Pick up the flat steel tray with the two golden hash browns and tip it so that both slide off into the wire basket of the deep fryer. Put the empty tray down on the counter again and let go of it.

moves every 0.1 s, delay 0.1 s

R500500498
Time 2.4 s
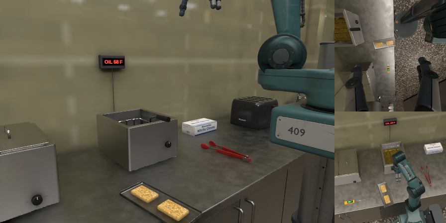C512 R518466421500600500562500422106t500437622i510562623m490562623e561440397

Rt500497499i500503499m500503499
Rt500489494i500512494m500512494
Rt500479486i500522486m500522486
Rt500475481i500526481m500526481
Rt500480483i500520483m500520483
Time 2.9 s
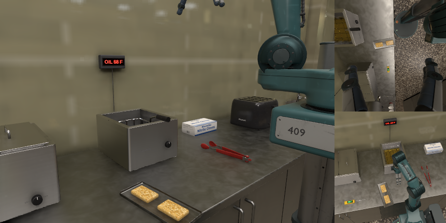C512 R518466421500600500562500422106t500417610i510582612m490582612e561440397

hold
hold
hold
R500501498500502500500t500499499i500502498m500502498
R497508498500510500500t500508507i500493505m500493505
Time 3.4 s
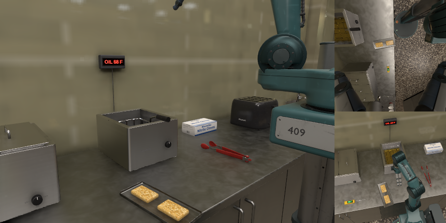C512 R518467421500600500561500421106t500407600i510591604m490591604e561440397

R494518498501520500500t500511510i500490508m500490508
R491528497501531500500i500489508m500489508
R490535497500540500500i500488508m500488508
R488540497500545500500i500489508m500489508
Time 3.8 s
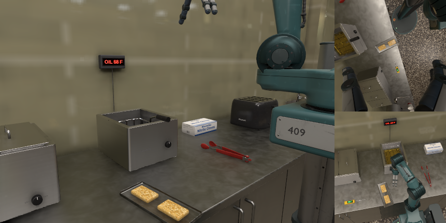C512 R514478420500600500523500403106t500419612i510579613m490579613e562439395

R487543497500548500500t500503502i500495504m500495504
R486544497501550501500t500506504i500494504m500494504
R486543497501550501500t500506504
R487543497500550500500t500506504
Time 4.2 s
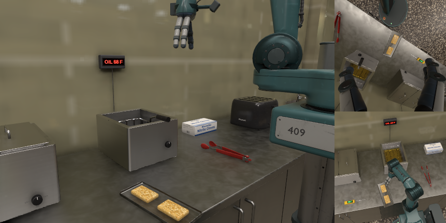C512 R509497420500600500453500412106t500424614i510571618m490571618e559439392

R488544497500550500500t500505503
R488544498501550500500t500504503
R488544498501550501500t500504502i500495502m500495502
R488544497500550501500t500502501i500499500m500499500
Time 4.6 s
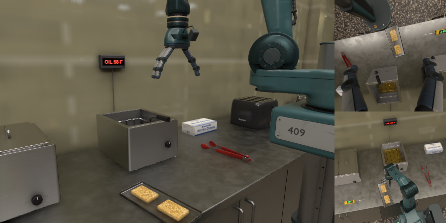C512 R503516420501600500406501466106t500429618i510569620m490569620e550440392

R488544497500549501500i500501500m500501500
R488545498501549500500i500502499m500502499
R489545498501550500500
R490546498501550501500
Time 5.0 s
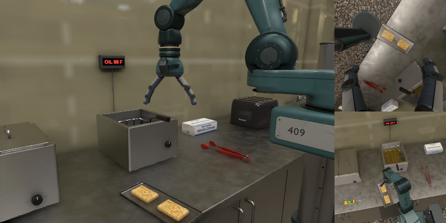C512 R498536419501600499407501538106t500430618i510569619m490569619e536444395

R490547498501550501500
R492549498500550501500
R493550498500550501500
R495551499501549500500
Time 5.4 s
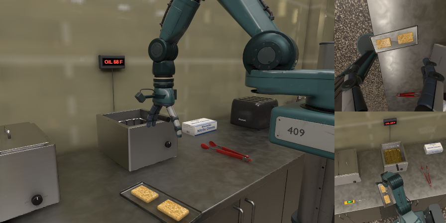C512 R494557419500600499457501590106t500430618i510569619m490569619e522453401

R496552500501549500500
R498553499501548501500
R499553499501547501500
R500550500501543501500
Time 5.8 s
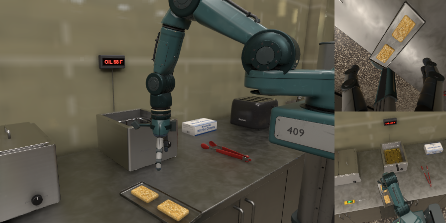C512 R493580419500600499526501597106t500430618i510569619m490569619e510469406

R501545500501539501500
R501536500500531500500
R501526499500523500500
R501513499501512501500
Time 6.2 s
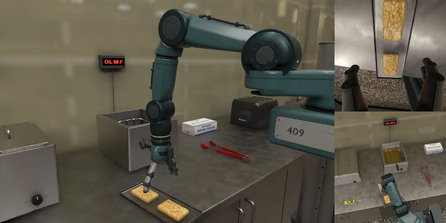C512 R493596419501600499567500574106t500430618i510569619m490569619e506484409

R501504499501504501500
hold
hold
hold
hold
